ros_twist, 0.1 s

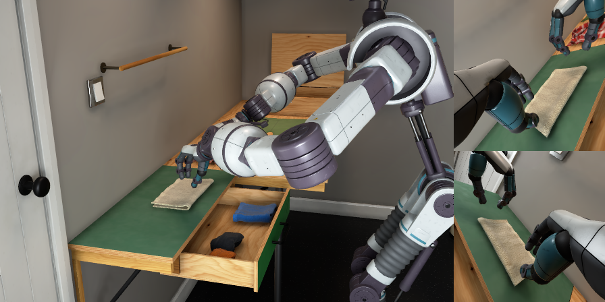R 650 -17 893, 29 16 -94, 76 57 33, 32, tips 21 32 153, 29 84 154, 6 84 154. L 666 195 892, 29 -17 -94, -75 57 -34, 32, tips 22 -32 153, 30 -84 154, 6 -84 154. Base. Camera 105 1658 1491, 27 -91 -31, -96 -28 -2

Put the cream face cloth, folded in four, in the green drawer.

right_twist: {linear: {x: 0.007, y: 0.001, z: 0.012}, angular: {x: -0.17, y: 0.21, z: 0.44}}
right_gripper: {position: 0.032}
right_thumb: {thumb_x: 0.000, thumb_y: 0.000, thumb_z: 0.000}
right_index: {index_x: 0.000, index_y: 0.000, index_z: 0.000}
right_middle: {middle_x: 0.000, middle_y: 0.000, middle_z: 0.000}
left_twist: {linear: {x: 0.031, y: -0.003, z: 0.015}, angular: {x: 0.19, y: 0.17, z: -0.50}}
left_gripper: {position: 0.032}
left_thumb: {thumb_x: 0.000, thumb_y: 0.000, thumb_z: 0.000}
left_index: {index_x: 0.000, index_y: 0.000, index_z: 0.000}
left_middle: {middle_x: 0.000, middle_y: 0.000, middle_z: 0.000}
cmd_vel: {linear: {x: 0.000, y: 0.000}, angular: {z: 0.00}}
